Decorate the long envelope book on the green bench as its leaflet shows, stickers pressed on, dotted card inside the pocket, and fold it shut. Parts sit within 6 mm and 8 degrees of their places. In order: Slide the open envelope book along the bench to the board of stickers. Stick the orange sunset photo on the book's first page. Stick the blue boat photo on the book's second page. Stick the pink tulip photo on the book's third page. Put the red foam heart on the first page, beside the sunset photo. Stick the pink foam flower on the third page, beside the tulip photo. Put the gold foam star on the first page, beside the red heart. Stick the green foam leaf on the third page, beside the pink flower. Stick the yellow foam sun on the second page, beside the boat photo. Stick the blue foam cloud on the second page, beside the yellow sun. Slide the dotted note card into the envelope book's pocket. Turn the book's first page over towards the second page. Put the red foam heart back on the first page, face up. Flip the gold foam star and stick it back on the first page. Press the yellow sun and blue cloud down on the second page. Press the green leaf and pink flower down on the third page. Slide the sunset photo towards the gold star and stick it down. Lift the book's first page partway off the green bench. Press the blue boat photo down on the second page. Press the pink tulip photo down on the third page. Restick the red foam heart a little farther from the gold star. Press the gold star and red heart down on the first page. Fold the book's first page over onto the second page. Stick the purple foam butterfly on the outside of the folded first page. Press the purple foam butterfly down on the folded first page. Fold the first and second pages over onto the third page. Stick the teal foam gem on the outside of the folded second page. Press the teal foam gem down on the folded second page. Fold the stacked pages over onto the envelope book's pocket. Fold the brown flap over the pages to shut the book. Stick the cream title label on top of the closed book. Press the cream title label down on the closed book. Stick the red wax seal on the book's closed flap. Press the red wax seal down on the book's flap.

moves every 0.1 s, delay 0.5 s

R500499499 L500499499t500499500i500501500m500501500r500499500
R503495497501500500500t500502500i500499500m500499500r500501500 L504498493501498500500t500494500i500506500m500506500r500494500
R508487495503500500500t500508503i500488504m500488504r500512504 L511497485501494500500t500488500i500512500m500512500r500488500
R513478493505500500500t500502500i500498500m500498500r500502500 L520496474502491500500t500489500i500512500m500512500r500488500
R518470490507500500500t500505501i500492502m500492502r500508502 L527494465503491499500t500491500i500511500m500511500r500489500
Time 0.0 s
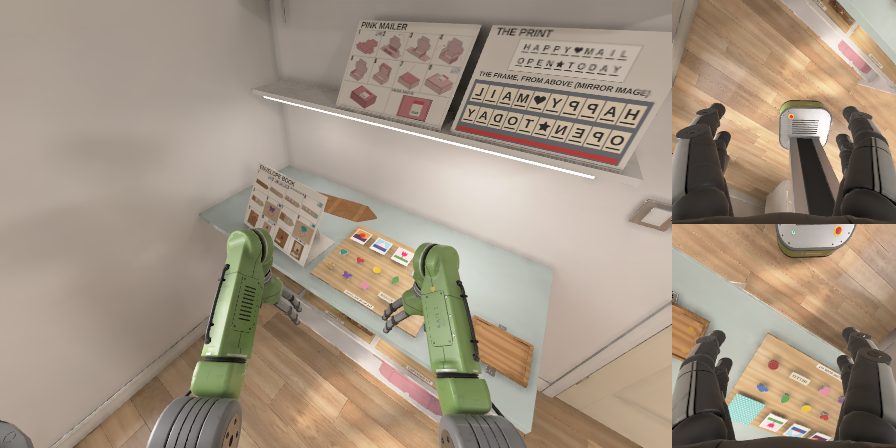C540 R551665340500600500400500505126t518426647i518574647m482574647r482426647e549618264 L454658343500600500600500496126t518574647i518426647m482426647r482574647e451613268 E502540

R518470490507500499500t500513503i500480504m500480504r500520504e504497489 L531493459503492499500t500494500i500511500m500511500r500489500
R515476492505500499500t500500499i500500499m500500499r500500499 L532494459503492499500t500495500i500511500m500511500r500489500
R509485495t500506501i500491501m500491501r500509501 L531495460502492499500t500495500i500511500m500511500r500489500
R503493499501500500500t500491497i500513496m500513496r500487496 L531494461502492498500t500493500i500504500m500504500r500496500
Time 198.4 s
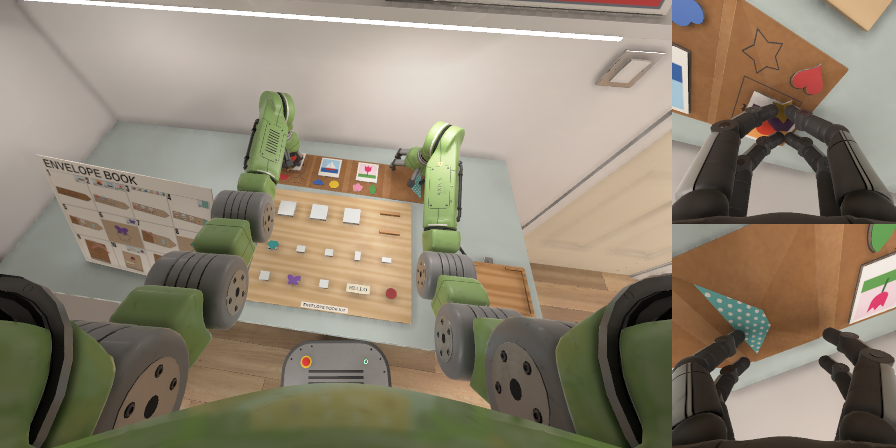C560 R560661393498589545411478540087t519449646i518551646m482551646r482449647e553625291 L457663406493597524404500472006t518507647i518486647m482494647r482508647e455604313 E500560

L500497499
L500495498
L502491496501501500500
L504489493500503500500
L507490489500509501500
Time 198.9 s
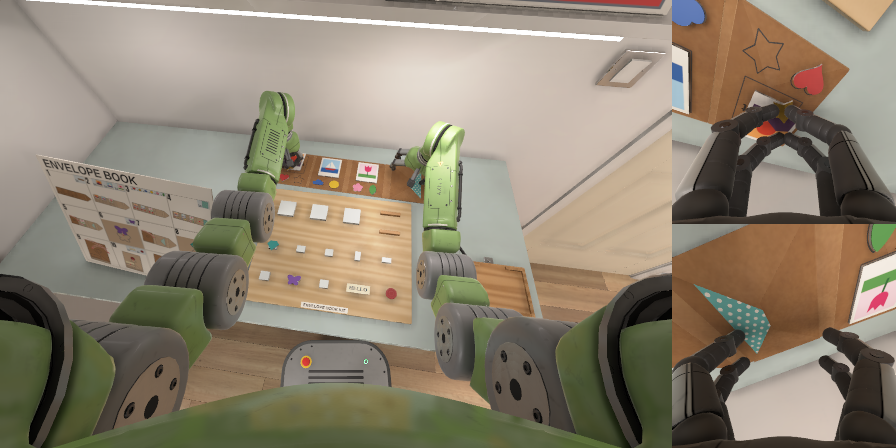C560 R560661393498589545411478540087t519449646i518551646m482551646r482449647e553625291 L457663405493597524404500472005t518508647i518487647m482495646r482507646e455603313 E500560

Rt500499500 L509494486500515501500
L511497483500518500500
L512498481500519500500
L512499481500519500500
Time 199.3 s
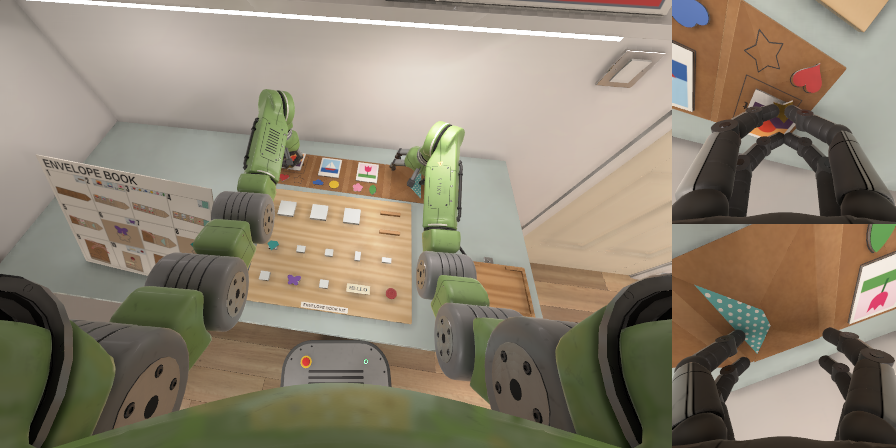C560 R560661393498589545411478540087t518449647i518551646m482551646r482449647e553625291 L458661405493597525404500472005t518508646i518487647m482495646r482507646e455604312 E500560

Rt501499500 L511501484499517500500
L508505488499512500500
L505509492500507500500
L503508495
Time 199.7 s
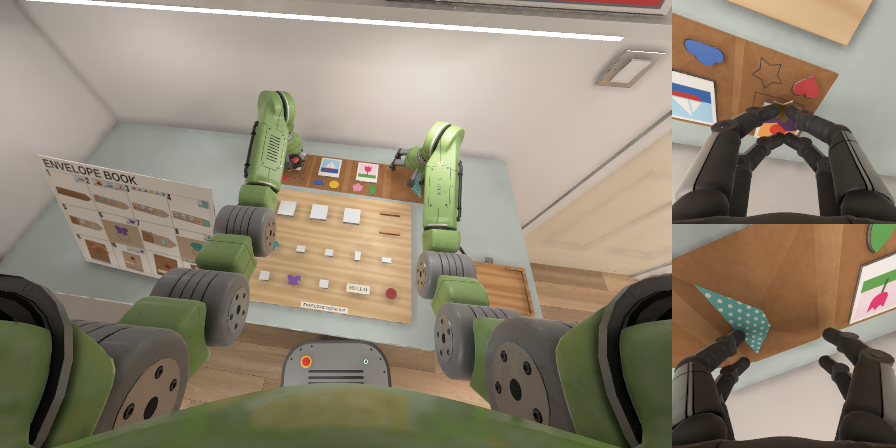C560 R559661393498589545411478540087t518449647i518551646m482551646r482449647e553625291 L462658399499597526400500494005t518508646i518487647m482495646r482507646e456611305 E500560

hold
hold
Rt501499499
L500500499
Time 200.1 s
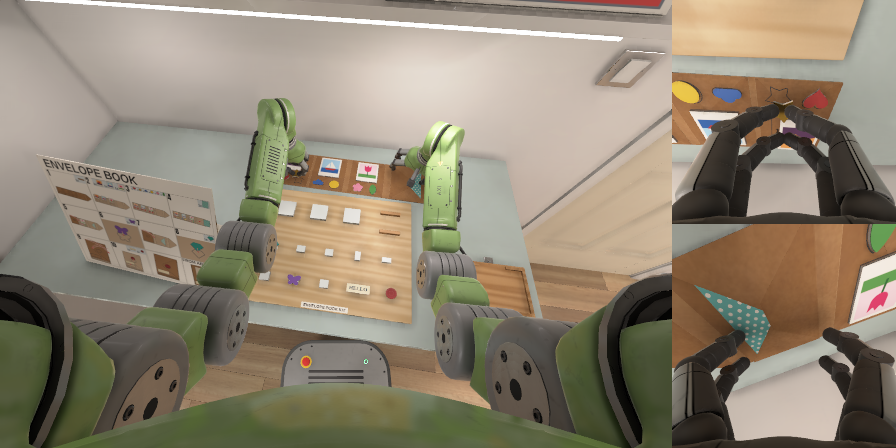C560 R559661393498589545411478540087t518449647i518551646m482551646r482449647e553625291 L466659393503597526401500515005t518508646i518487647m482495646r482507646e456614302 E500560

L501503498500503500500
Rt500499500 L502505497500505500500
Rt500499501 L502506497
L501506498500501500500
L500507499
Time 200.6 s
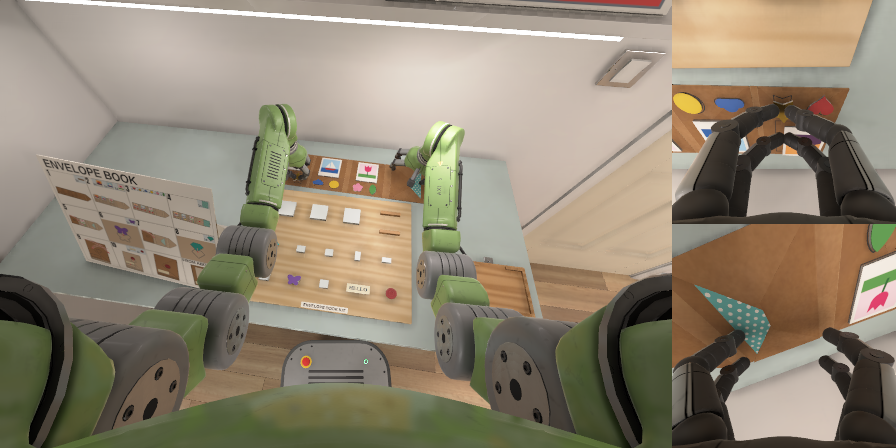C560 R559661393498589545411478540087t519449646i518551646m482551646r482449647e553625291 L467661392504597526402500517005t518508646i518487647m482495646r482507646e456615300 E500560

L500506499
L500506499
hold
hold
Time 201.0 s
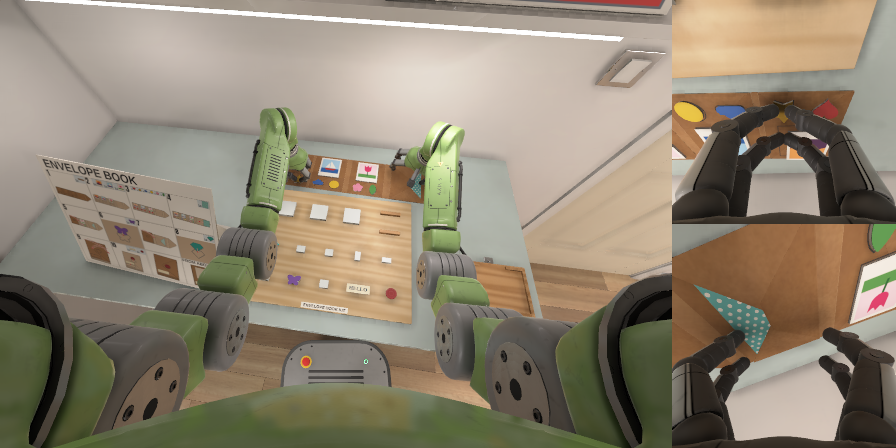C560 R559661393498589545411478540087t518449646i518551646m482551646r482449647e553625291 L468664391505597525402500522005t518508646i518487647m482495646r482507646e456616299 E500560

hold
hold
L500505499t500494498i500509497m500506497r500494497
L500503499t500504499i500500498m500495499r500504499
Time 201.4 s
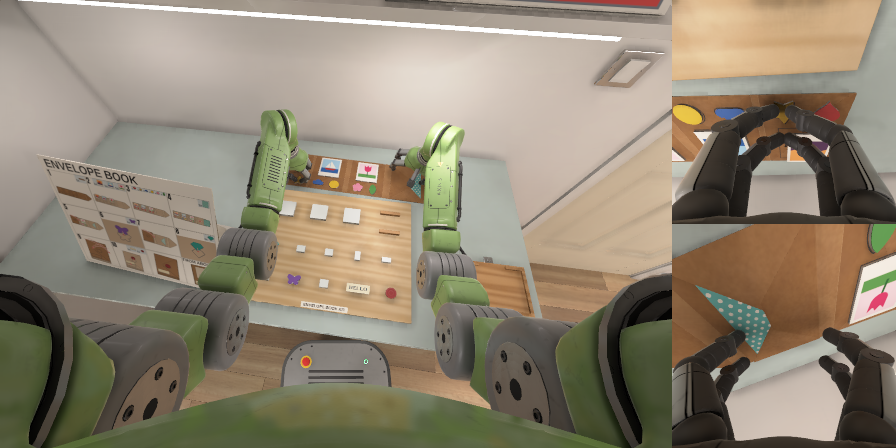C560 R559661394498589545411477540086t518449647i518551646m482551646r482449647e553625291 L468664392505597526402500522005t518508646i518487647m482495646r482507646e456616300 E500560

L500502499t500514501i500491500m500484501r500515501
L499500499t500517500i500487500m500480501r500519501
L499496499t500517501i500487501
L502493499t500511500i500489500
L511489498t500503500i500496500
Rt501499501 L522487498500499500500t500499500i500499500
L537491497500498500500t500497500i500502500
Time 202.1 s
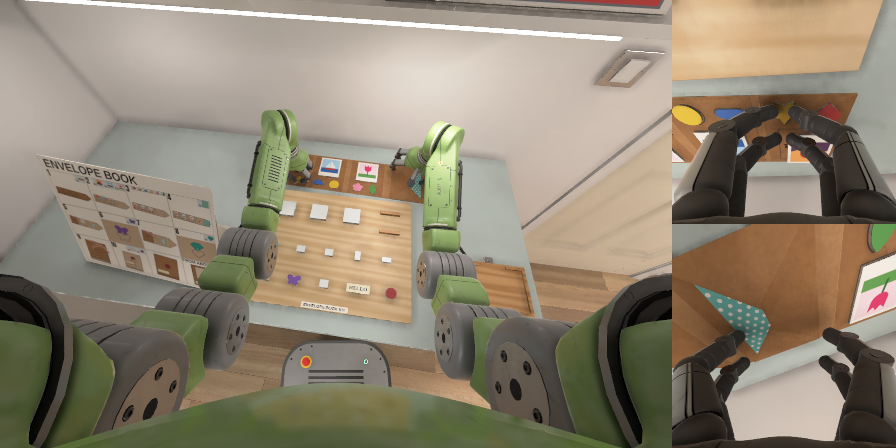C560 R559661393498589545411478540087t518449646i518551646m482551646r482449647e553625291 L468664391505597525402500522022t518519646i518481646m482483646r482518646e456616300 E500560

L548497496500497500500
L544504496500497500500
L532506497500498500500
L517510498
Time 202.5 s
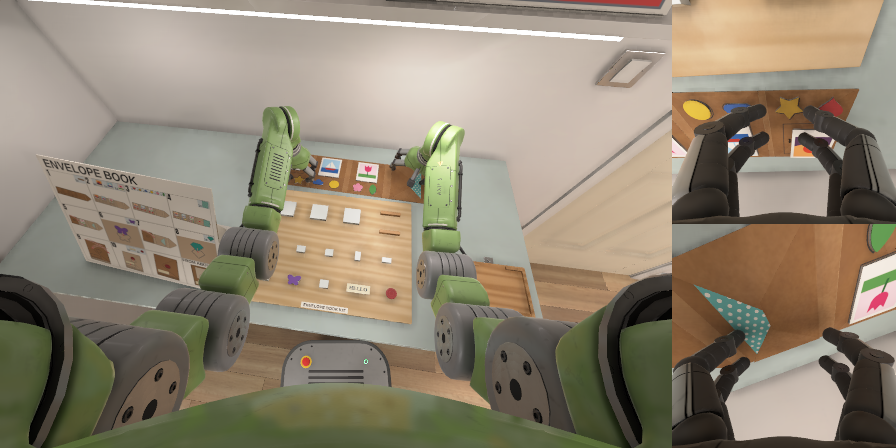C560 R560661393498589545411478540087t518449647i518551646m482551646r482449647e553625291 L472661391505597525402500521039t518528647i518472646m482474647r482526647e458615300 E500560

Rt500498500 L505512499
L499511499
Rt500498499 L499510499
L499511499
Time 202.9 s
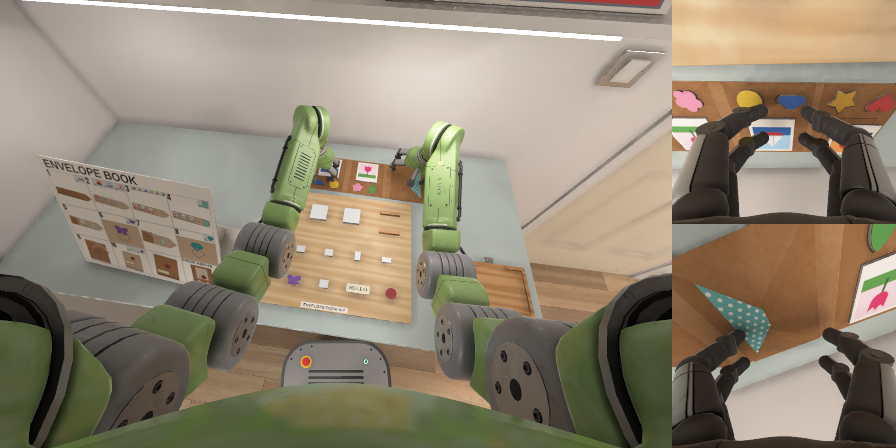C560 R559661393498589545411478540086t519450647i518551646m482551646r482449647e553625291 L489662390504597525402499517036t518526647i518474646m482474647r482526647e465614301 E500560

Li500499502
Lt501500501
hold
hold
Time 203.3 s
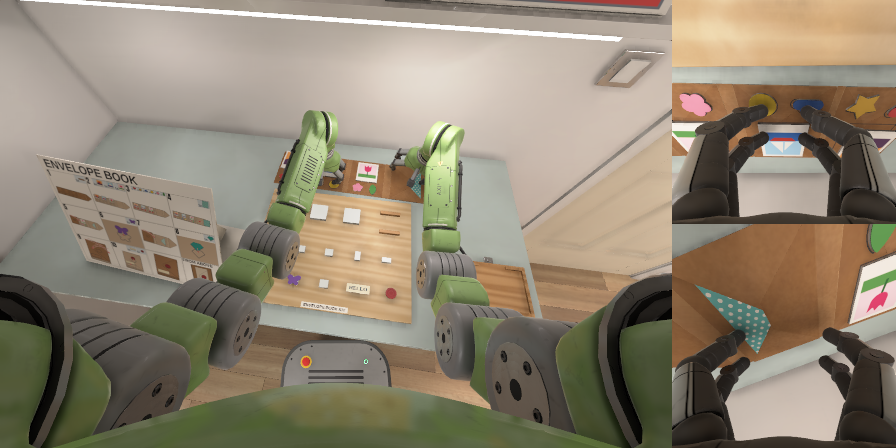C560 R559661394498589545411478540087t518449647i518551646m482551646r482449647e553625291 L491664390504597526402500517035t518526646i518474646m482474647r482526647e466614301 E500560

L498505498i500498502
L499498498
L505492497
Rt501498501 L515487496i500498501
L532489494i500500499
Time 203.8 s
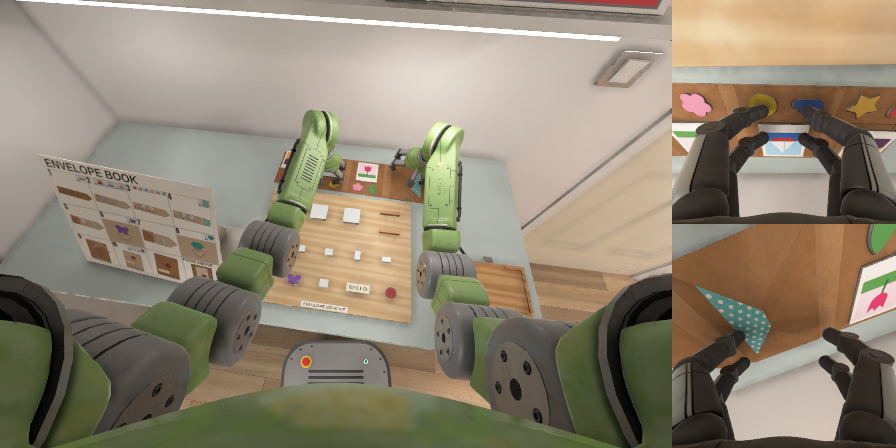C560 R559662394498589545411477540087t518449646i518551646m482551646r482449647e553625292 L491664391504597525402500517035t518526646i518475646m482474647r482526647e467614302 E500560

L546495491
L554498490
Rt500499500 L552500490
L542503492
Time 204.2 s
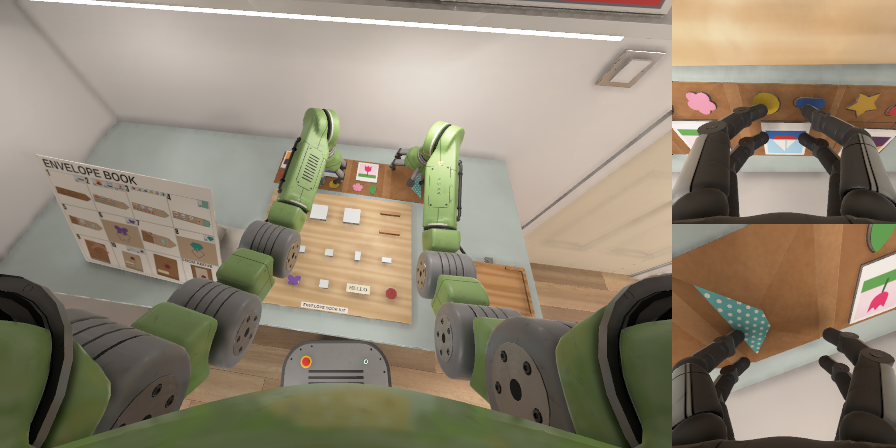C560 R560661393498590544411478541088t519448646i518551646m482551646r482449647e553625291 L494661389504597525402500517037t519526647i518473648m482474647r482526647e468613300 E500560

L530507494
L515510497
L504511499
L499511499
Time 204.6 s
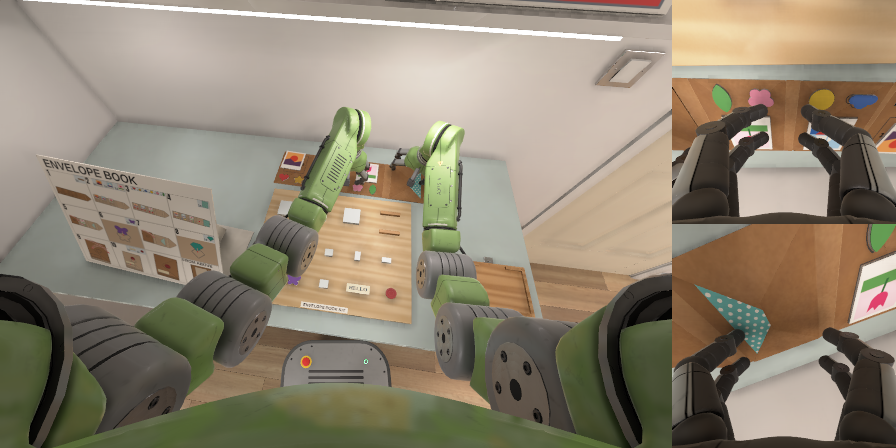C560 R559661393498589545411478540087t519449647i518551646m482551646r482449647e553625291 L512660386504597525402499517036t519526647i518474647m482474647r482526647e475610301 E500560

Rt500499500 L499511498t499500499
hold
Rt500499500 L498511498
Li500499502
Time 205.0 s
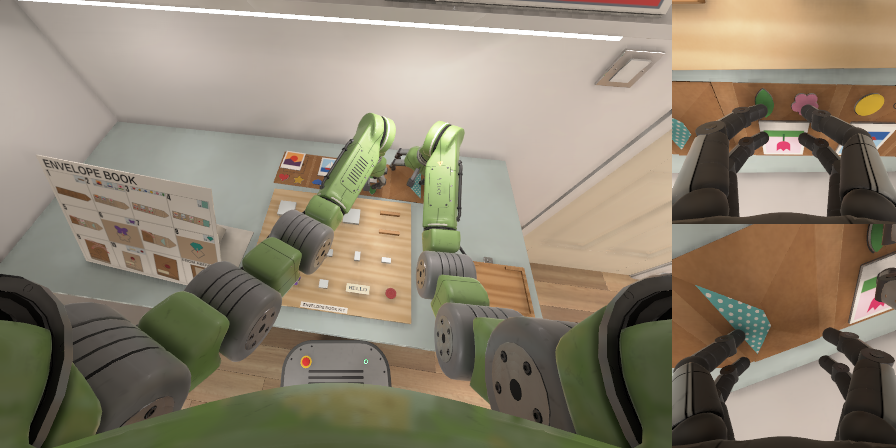C560 R559661393498589545411478540087t519449647i518551646m482551646r482449647e553625291 L523664384504597525402499517036t519526647i518474646m482474647r482526647e482607302 E500560

Lt500499501
hold
Lt500498501i500498502
Li500498502
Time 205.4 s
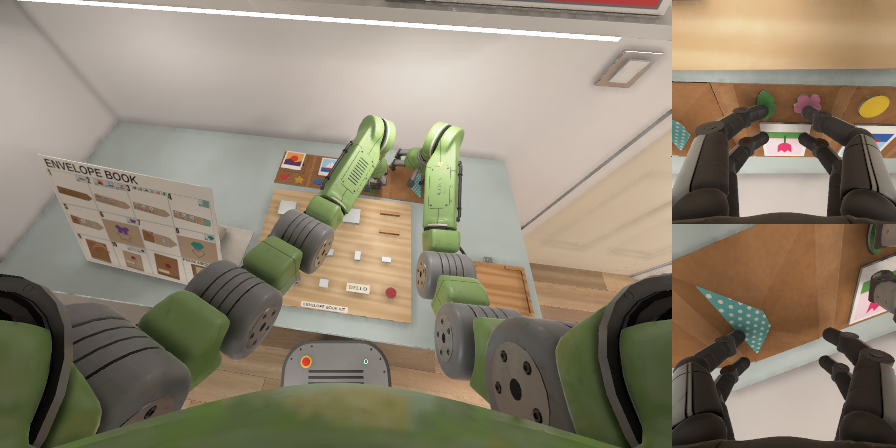C560 R559661394498589545411477540087t518449647i518551646m482551646r482449647e553625292 L524664385504597526401500517036t518527646i518475645m482474647r482526647e483607302 E500560

hold
L498510498t500502500i500495502m500497500r500503500
L498505498t500509500i500488502m500491500r500509500
L497498499t500517500i500479501m500486500r500514500
L494489500t500523500i500471501m500484500r500516500
L489482504501500500500t500512500i500474499
L473485513502500500500t500503500i500494499
L458493521502500500500i500505499
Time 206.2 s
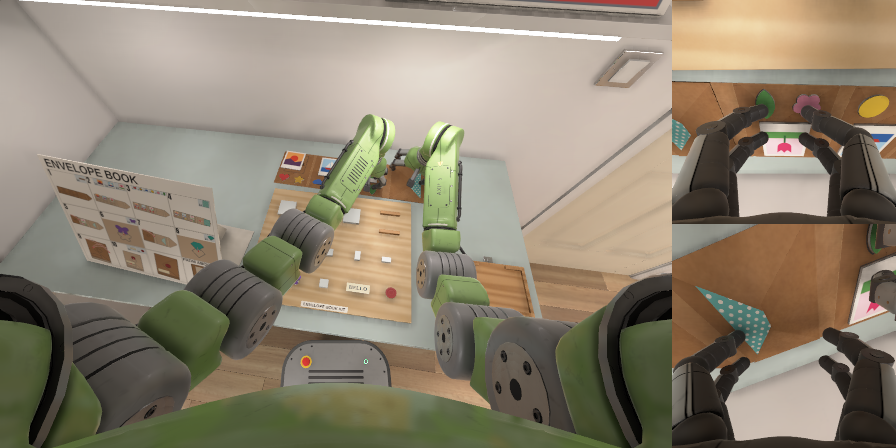C560 R559661394498589545411478540087t518449646i518551646m482551646r482449647e553625292 L524664385504597525401500517036t518527646i518475646m482473647r482527647e483607303 E500560

L450498524502501499500i500508500
Rt501498501 L449498525502501499500
L449499525502501500500
L450499525503500500500
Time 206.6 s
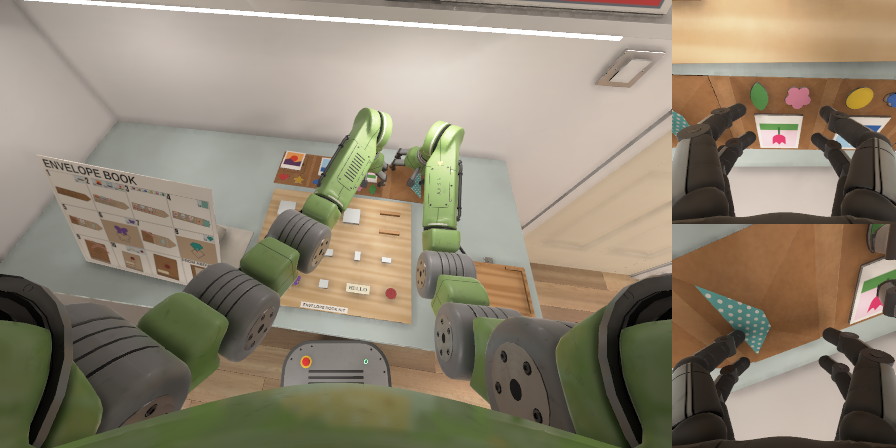C560 R559661393498590544411478541087t518449646i518551646m482551646r482449647e553625291 L520659386504597526402500517084t518547647i518447647m482457647r482543647e481607302 E500560

L450500525503500500500i500501500
Rt500499500 L450499525
L450499525502501500500
L452500524503501500500
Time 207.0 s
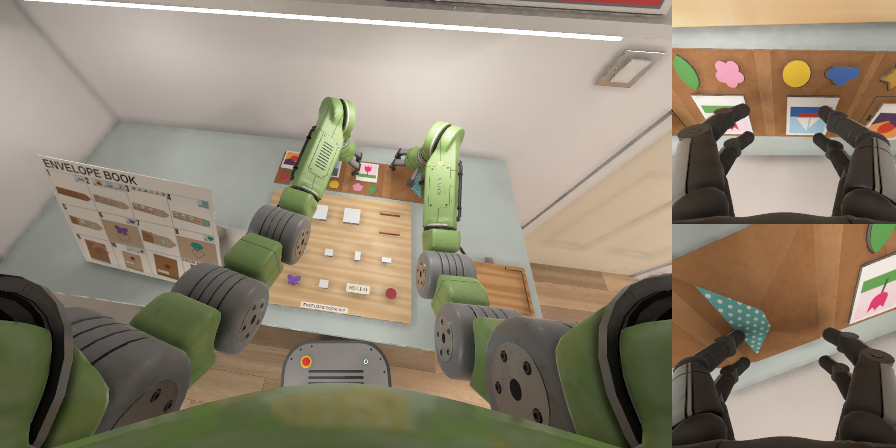C560 R559661393498589545411478541087t519449647i518551646m482551646r482449647e553625291 L500658396506596528402500518075t518545647i518454647m482456647r482544647e472607305 E500560

L459504520
L469508514502500500500
L483512507
L495514501
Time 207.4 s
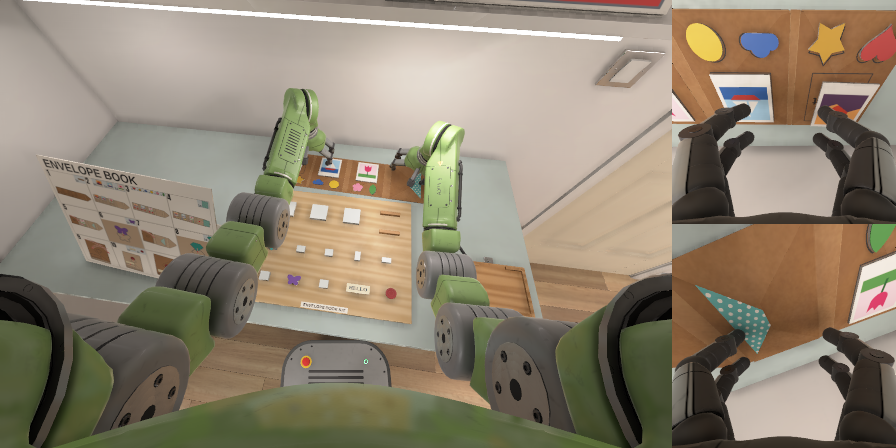C560 R559661393498589545411478540087t519449647i518551646m482551646r482449647e553625291 L478658408506595531402500519075t518545647i518455647m482456647r482545647e462604311 E500560

L501508499
hold
hold
Rt500500499
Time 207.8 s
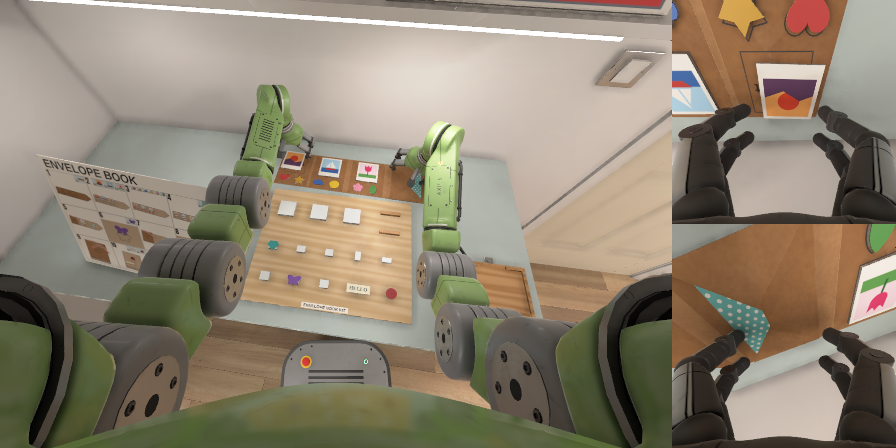C560 R560661393498589545411478540087t519448647i518551646m482551646r482449647e553625291 L463661416507594533402500520075t518545647i518455647m482456647r482545647e454598317 E500560

Lt500498500i500503500m500503500r500497500
L501501499t500492500i500508500m500508500r500492500
Lt500488500i500512500m500512500r500488500
Rt500500501 Lt500488500i500512500m500512500r500488500
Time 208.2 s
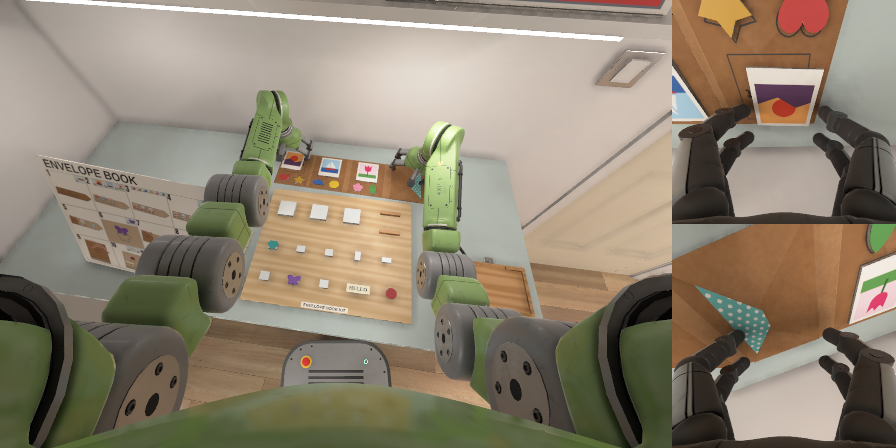C560 R559661393498589545411478540087t519449647i518551646m482551646r482449647e553625291 L462664416506594534402500520075t518545647i518455647m482456647r482545647e454597318 E500560

Lt500490500i500512500m500506500r500490500
L500501499t500494500i500505500m500505500r500495500
Lt500499500i500505500m500504500r500496500
Lt500495499i500506499m500505499r500496499
Lt500492498i500511498m500509498r500491498
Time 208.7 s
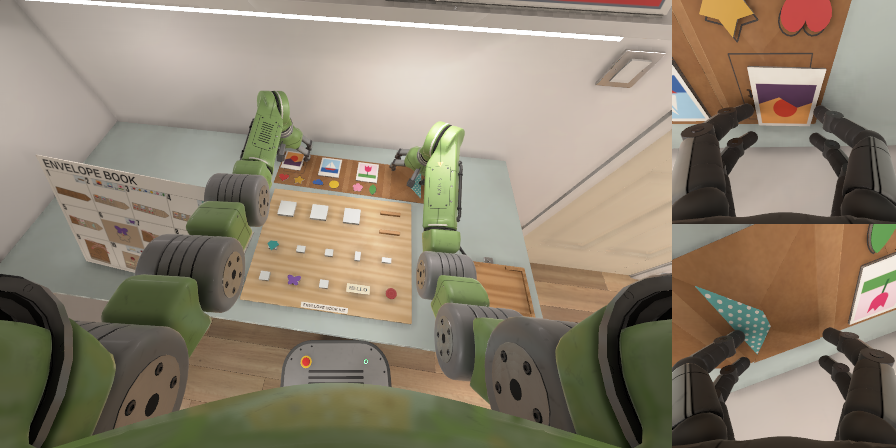C560 R559662393498589545411478540087t518449646i518551646m482551646r482449647e553625291 L463664416507594534402500520063t518538647i518460647m482462647r482538647e454597318 E500560

Lt500491498i500512498m500509498
Rt501500501
Lm500503499
hold
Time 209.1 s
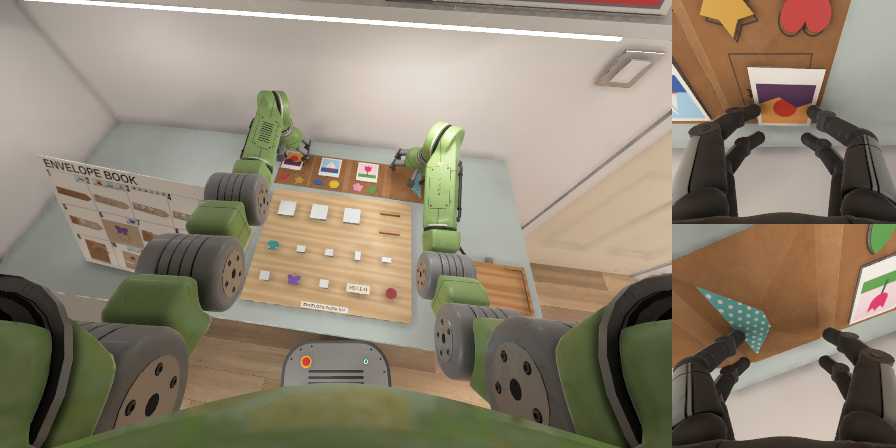C560 R560661393498589545411478540087t518449646i518551646m482551646r482449647e553625291 L463664416507594534402500520051t518533647i518466647m482470647r482529647e454597318 E500560

hold
L500500498
hold
L500500499
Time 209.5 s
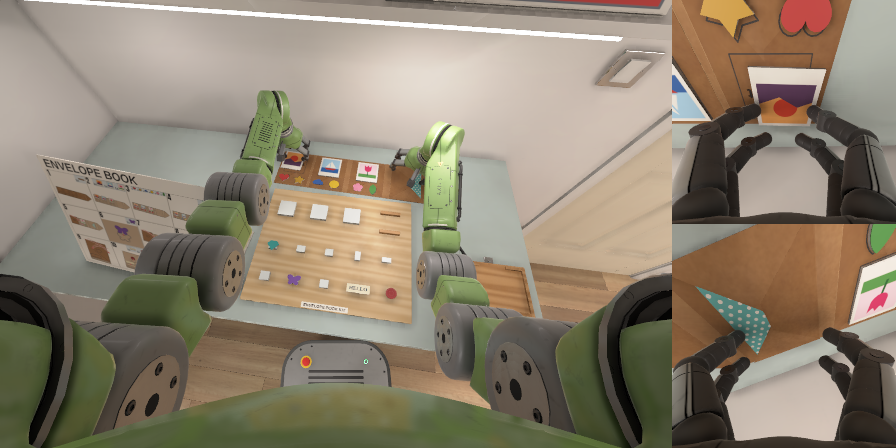C560 R560661393498589545411478540087t518449647i518551646m482551646r482449647e553625291 L463664416507594534402500520051t518533647i518466647m482479645r482521645e454597318 E500560

L500499499
Rt500499500 L500497499
L501494498
L502492496
L505494491500498500500
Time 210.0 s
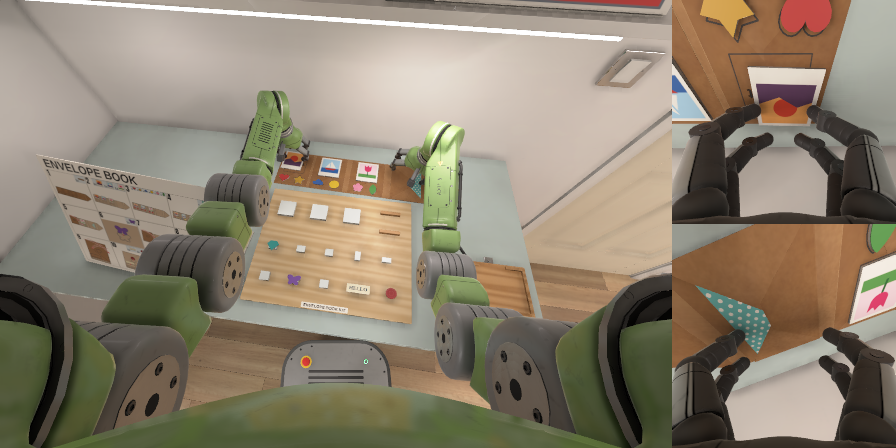C560 R560661393498589545411478540087t519449647i518551646m482551646r482449647e553625291 L463664416507594534402500520051t518533647i518466647m482480644r482521645e454597318 E500560

Rt500500499 L507496489500497500500
L505499491
hold
hold
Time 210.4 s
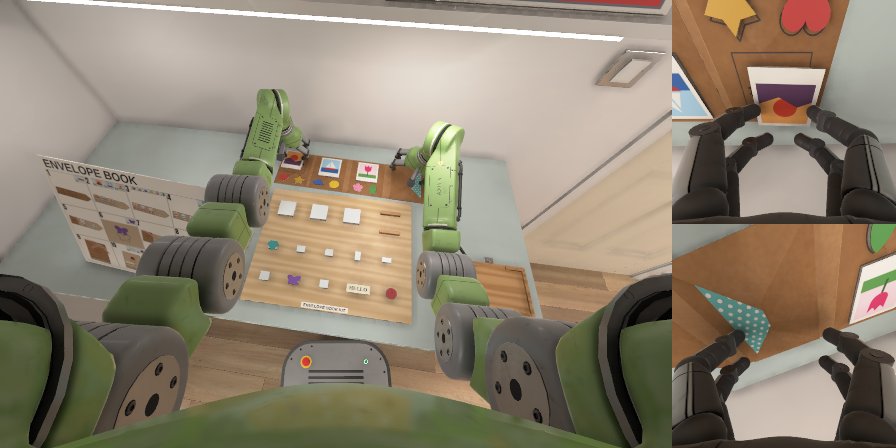C560 R560661393498590544411478540087t518449647i518551646m482551646r482449647e553625291 L463662415506594534402500520051t518532647i518466647m482480644r482521645e454598317 E500560

hold
Rt501500501 L502504498
L504508497
L504509497
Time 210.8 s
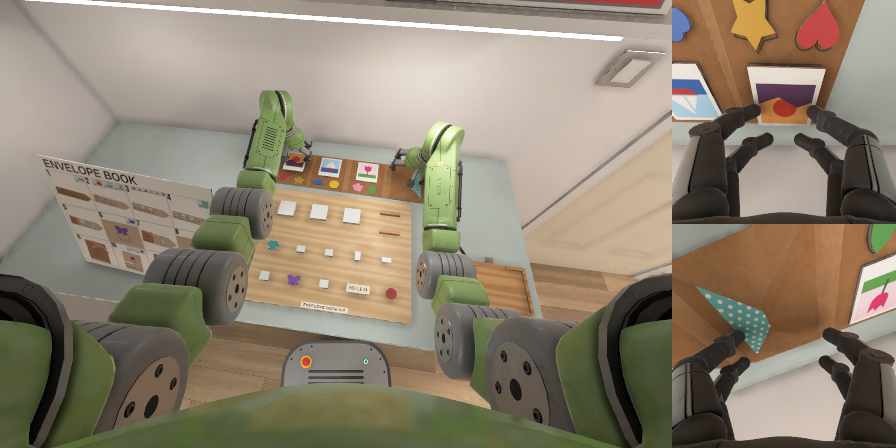C560 R559662393498589545411478540087t518449646i518551646m482551646r482449647e553625291 L465661413506594534401500517051t518532647i518466647m482480644r482521645e455602314 E500560

L501508498
L500506498
hold
Rt500499501
hold
